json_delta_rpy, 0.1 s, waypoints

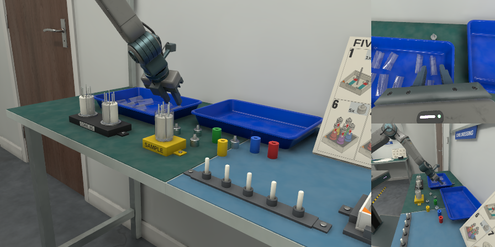R 730 164 54, 58 30 -76, 45 -89 -1, 33. Base. Camera 210 -678 304, 53 79 -31, 83 -56 2

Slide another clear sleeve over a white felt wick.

{"arm": {"position": {"x": -0.7, "y": -1.0, "z": -8.5}, "rotation": {"roll": 0.1, "pitch": 0.0, "yaw": -0.1}}, "base": {"forward": -0.8, "left": 0.0, "turn_left": 0.0}}
